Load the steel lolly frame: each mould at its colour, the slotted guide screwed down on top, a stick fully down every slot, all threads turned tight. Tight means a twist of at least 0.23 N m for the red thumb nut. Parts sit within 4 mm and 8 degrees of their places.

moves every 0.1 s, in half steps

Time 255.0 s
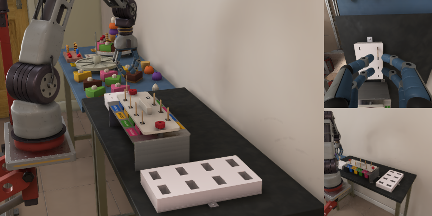C521 R461642735500600500595500531016t518484647i518516646m482516646r482484646e425527664

R503516496t500503499i500497499m500497499r500502499
R503526496t500506498i500492498m500492498r500508498
R500530498t499500500i500501500m500501500r500499500
R500528500t500498501i500501501m500501501r500499501
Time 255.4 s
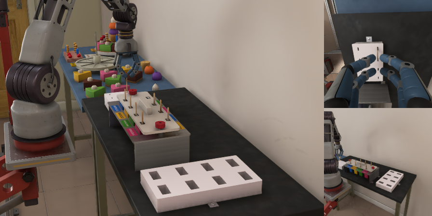C521 R462646734500600500595500531008t518488645i518512645m482512645r482488645e426528666

R500522500
hold
R500504500
hold
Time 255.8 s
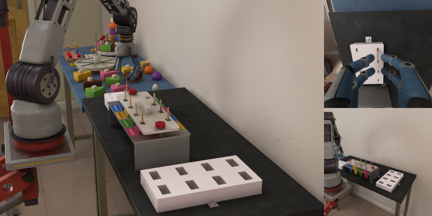C521 R462649734500600500595500531014t518485647i518515646m482515647r482485646e427529667

Rt500504500i500497500m500497500r500503500
Rt500505500i500495500m500495500r500504500
Rt500505500m500495500r500504500
Rt500505500i500495500m500495500r500504500
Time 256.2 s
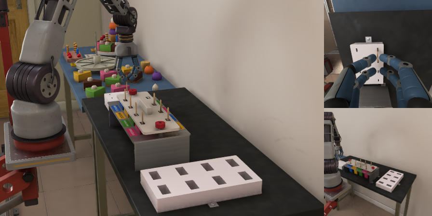C521 R462649734500600500595500531005t518490647i518511647m482510647r482488646e427529667

Rt500505500i500495500m500495500r500504500
Rt500505500i500495500m500495500r500505500
Rt500501500i500499500m500495500r500505500
Rm500497500r500505500
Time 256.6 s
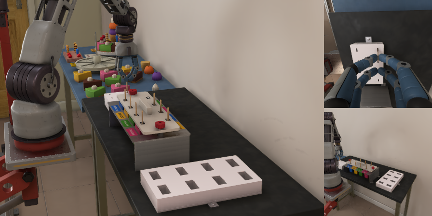C521 R462649734500600500595500531000t518493647i518509647m482506647r482492647e427529667

Rt500507497i500491496m500492496r500507497
Rt500516492i500478488m500480488r500519489
Rt500524486i500467479m500469479r500530480
R500492500t500524485i500465477m500468477r500532478
R500478500m500468478r500531479
